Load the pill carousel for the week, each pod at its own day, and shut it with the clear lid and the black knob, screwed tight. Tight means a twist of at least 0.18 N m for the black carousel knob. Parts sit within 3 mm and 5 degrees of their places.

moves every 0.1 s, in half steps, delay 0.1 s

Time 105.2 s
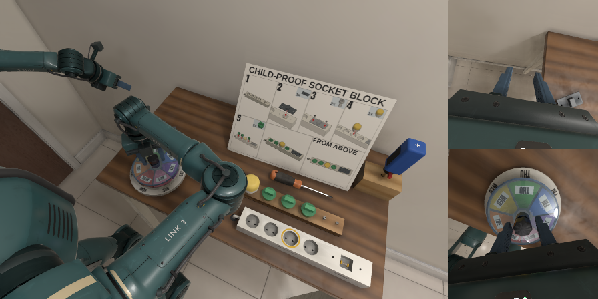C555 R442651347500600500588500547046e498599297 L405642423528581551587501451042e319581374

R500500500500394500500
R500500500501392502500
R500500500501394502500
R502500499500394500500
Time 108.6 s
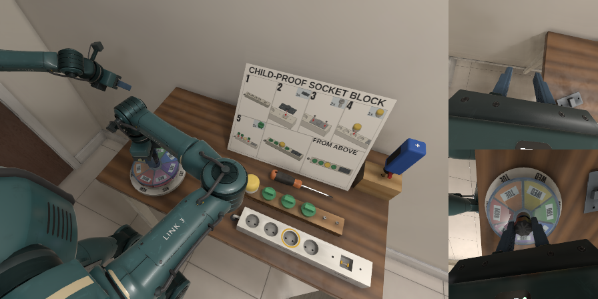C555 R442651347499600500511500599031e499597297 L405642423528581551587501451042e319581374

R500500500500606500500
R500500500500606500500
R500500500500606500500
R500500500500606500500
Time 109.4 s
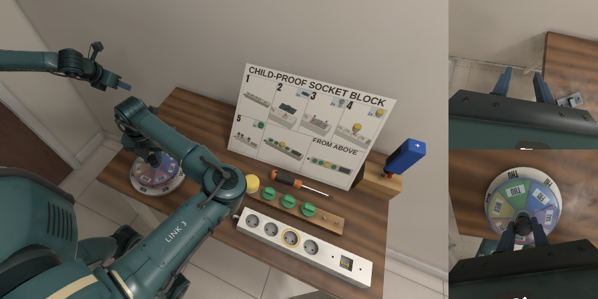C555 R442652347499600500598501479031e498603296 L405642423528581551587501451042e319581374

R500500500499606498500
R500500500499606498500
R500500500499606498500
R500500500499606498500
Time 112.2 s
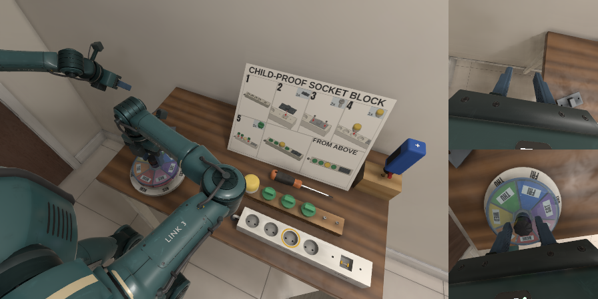C555 R442652347500600500596500471046e498601297 L405642423528581551587501451042e319581374

R500500500500394500500
R500500500500396500500
R500500500498394501500e500494503
R501500502500396500500
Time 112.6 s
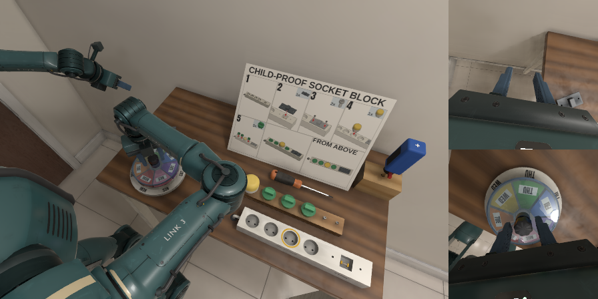C555 R442652347500600500584500555046e498598297 L405642423528581551587501451042e319581374

R500498500500394500500
R500498500500394500500
R500500500498396501500
R500500500500394500500
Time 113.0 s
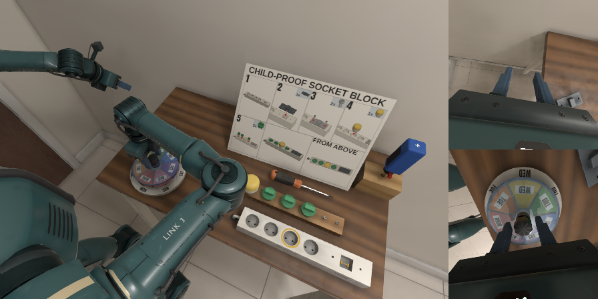C555 R442651347500600500521500598046e499596297 L405642423528581551587501451042e319581374

R500500500500394500500
R500500500500394500500
R500500500498396501500
R502500499498396501500
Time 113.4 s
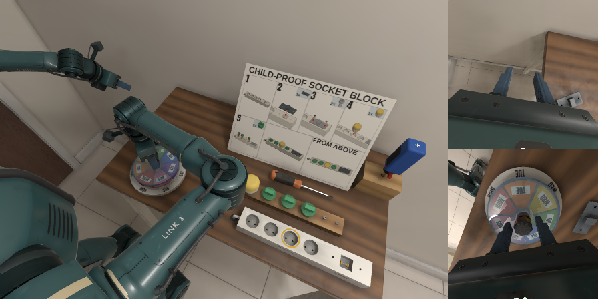C555 R442651347500600500446500584046e499594298 L405642423528581551587501451042e319581374

R503500500500394500500
R500500500501394502500
R500500500500394500500
R500500500500394500500
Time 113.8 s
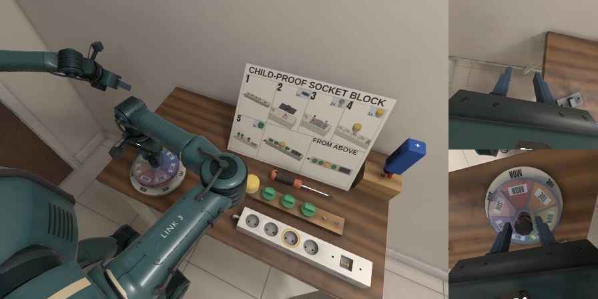C555 R442651347500600500402500522046e499593297 L405642423528581551587501451042e319581374

R500500500500402500476
R500500500500436500500
R500500500500470500500
hold
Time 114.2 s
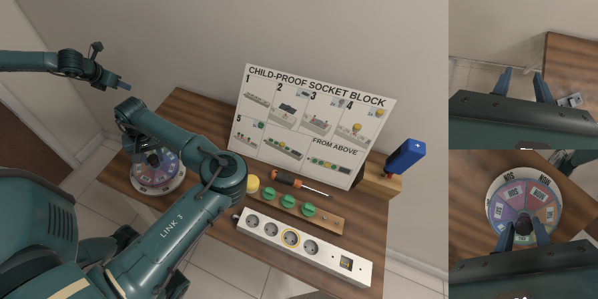C555 R442652347500600500407500464031e499592298 L405642423528581551587501451042e319581374

hold
R503500500500544500500
R503500500500588500500
R503500500499608498500
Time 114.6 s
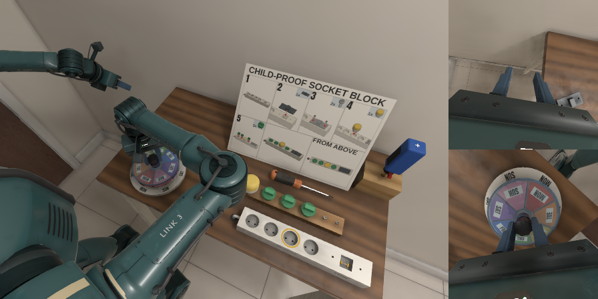C555 R442652347500600500404500473031e499592298 L405642423528581551587501451042e319581374

R503500500499608498500
R503500500500608500500
R503500500500608500500
R503500500499608498500
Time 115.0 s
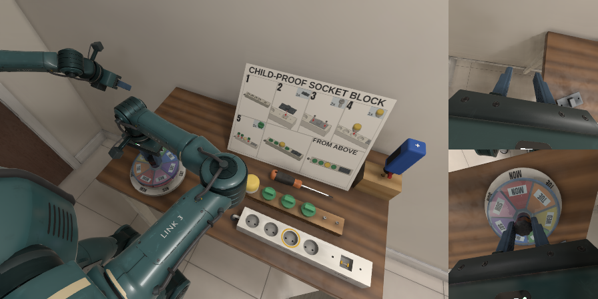C555 R442652347499600500418500557031e499594297 L405642423528581551587501451042e319581374

R503500500499608498500e499516498
R503500500499610498500
R503500500499608498500
R503500500499608498500
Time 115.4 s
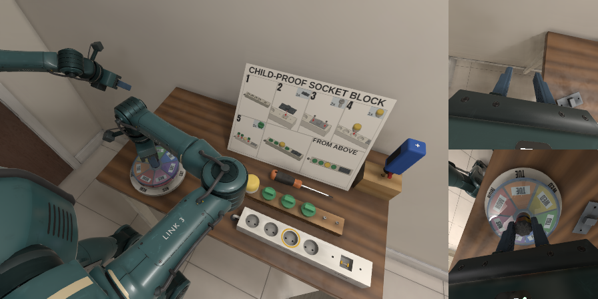C555 R442652347499600500482500598031e499597297 L405642423528581551587501451042e319581374

R503500500499608498500
R503500500499608498500
R502500499499608498500
R502500499499608498500
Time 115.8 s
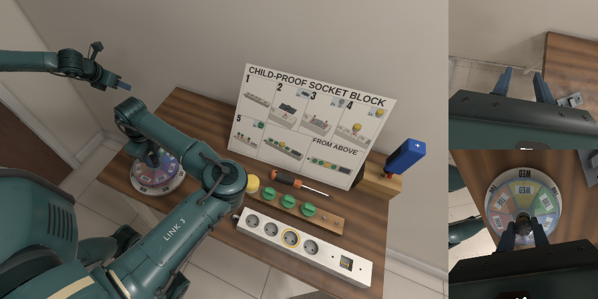C555 R442652347500600500557500582031e498598297 L405642423528581551587501451042e319581374

R500500500500608500500
R500500500500608500500
R500500500500606500500
R500500500500606500500
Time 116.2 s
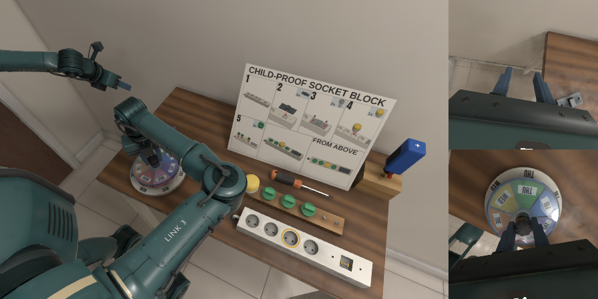C555 R442652347500600500599500517031e498601297 L405642423528581551587501451042e319581374

R500500500500606500500
R500500500500606500500
R500500500500608500500
R500500500499606498500
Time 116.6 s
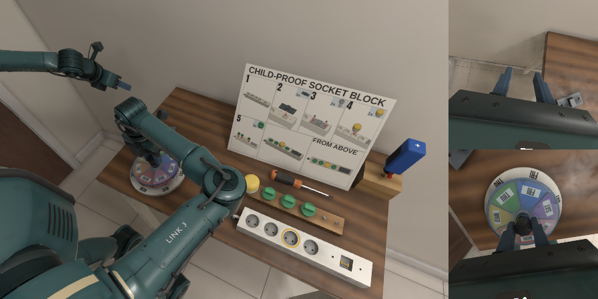C555 R442652347499600500582500442031e498604296 L405642423528581551587501451042e319581374

R500500500499606498500
R500500500499606498500
R500500500499606498500
R498500501499606498500
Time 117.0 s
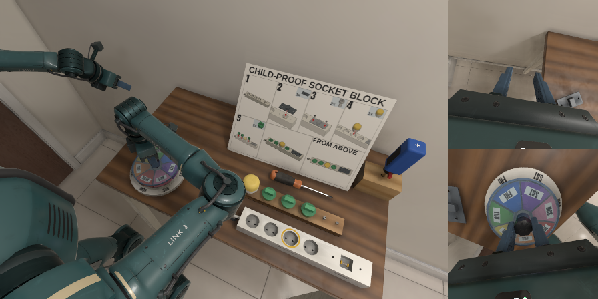C555 R442652347500600500517500401031e497607296 L405642423528581551587501451042e319581374

R498500501500600500500
R498500501500564500500
hold
hold
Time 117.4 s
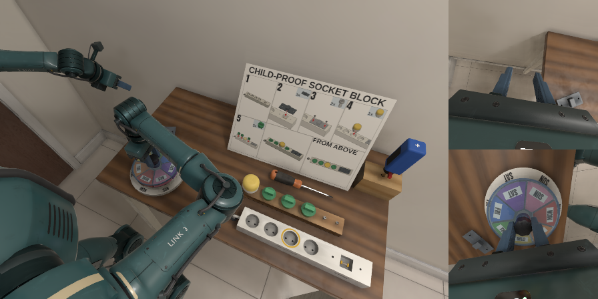C555 R442652347500600500462500408031e496609296 L405642423528581551587501451042e319581374

hold
R498500501500500500515
hold
hold
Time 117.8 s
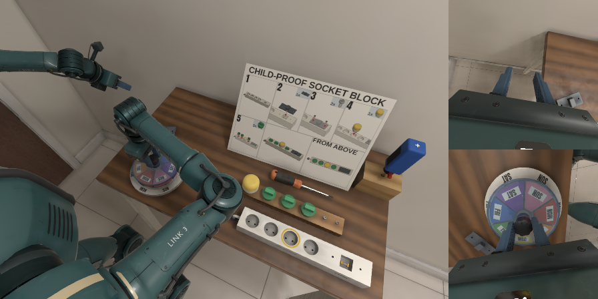C555 R442652347500600500460500408037e496609296 L405642423528581551587501451042e319581374

hold
R500500500500476500500
R500500500500434500500
R502500499498404501500
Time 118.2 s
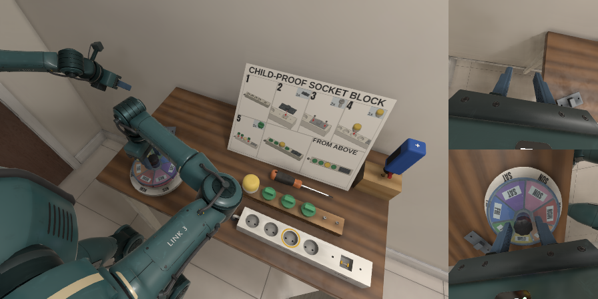C555 R442652348500600500466500406046e496609296 L405642423528581551587501451042e319581374

R502500499498394501500
R500500500501392502500
R500500500501392502500
R500500500500394500500
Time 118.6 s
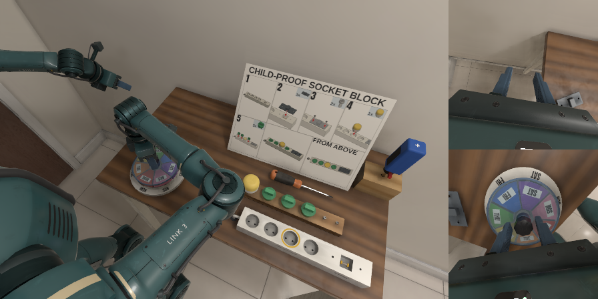C555 R442652347500600500539500408046e497605296 L405642423528581551587501451042e319581374

R500500500500394500500
R500500500500394500500
R502500499500394500500
R502500499500394500500
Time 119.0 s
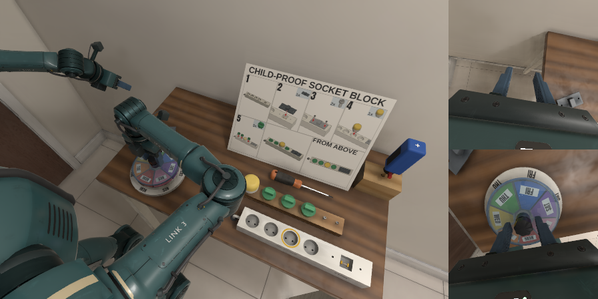C555 R442652347500600500596500472046e498601297 L405642423528581551587501451042e319581374

R500500500500392500500
R500500500498394501500
R500500500498394501500
R501498502501394502500
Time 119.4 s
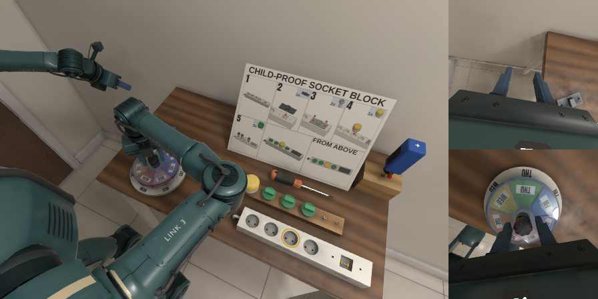C555 R442652347500600499587500549046e498598297 L405642423528581551587501451042e319581374

R500500500501394502500
R500500500500394500500
R500500500500394500500
R501500502500394500500
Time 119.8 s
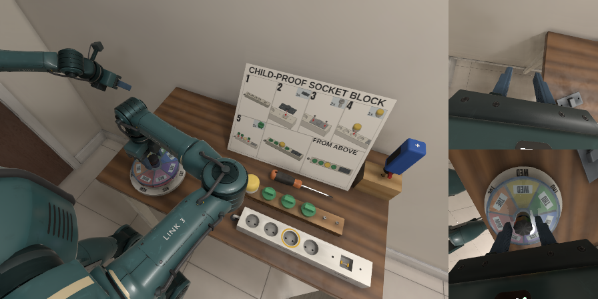C555 R442652347500600500536500593046e499597297 L405642423528581551587501451042e319581374

R500500500500394500500
R500500500500392500500
R500500500500394500500
R500500500500394500500e500500500
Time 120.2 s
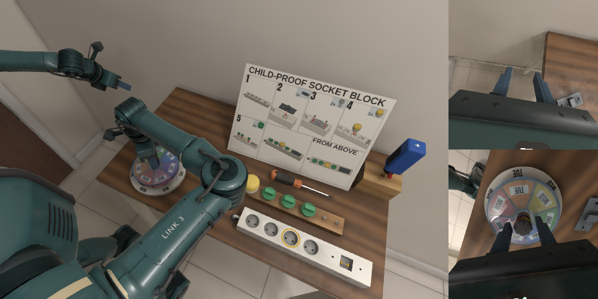C555 R442652347500600500450500587046e499594297 L405642423528581551587501451042e319581374

R500500500498392501500
R500500500498416501476
R501498502500454500500
R500500500500484500500
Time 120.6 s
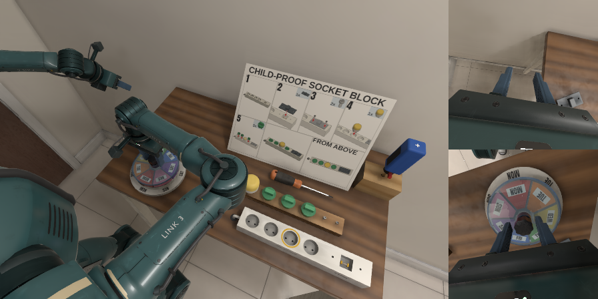C555 R442652347500600500407500537040e499594297 L405642423528581551587501451042e319581374

hold
hold
hold
hold
R502500499500546500500
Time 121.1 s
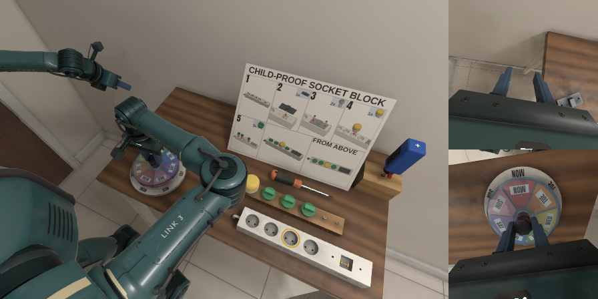C555 R442652348500600500406500533031e499594298 L405642423528581551587501451042e319581374

R502500499500590500500
R502500499500610500500
R502500499499610498500
R502500499499610498500
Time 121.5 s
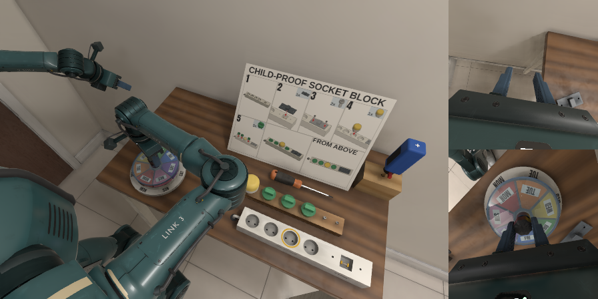C555 R442652348499600500443500582031e499595297 L405642423528581551587501451042e319581374

R500500500499610498500
R500500500499610498500
R500500500499610498500
R500500500500610500500
